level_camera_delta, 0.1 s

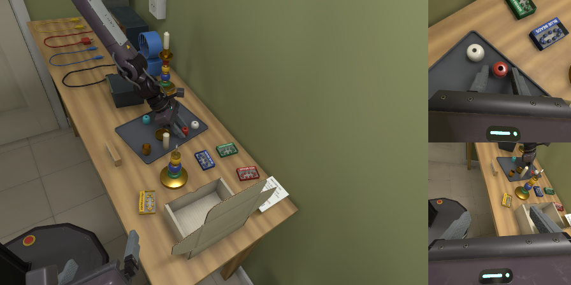R -117 502 153, -9 57 82, 85 -38 36, 110. L 0 690 655, 62 78 -8, -12 0 -99, 40. Base. Camera 713, 13 74 66, 99 -17 0

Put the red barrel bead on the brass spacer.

R500500500 L500500500500500500482 B500500500
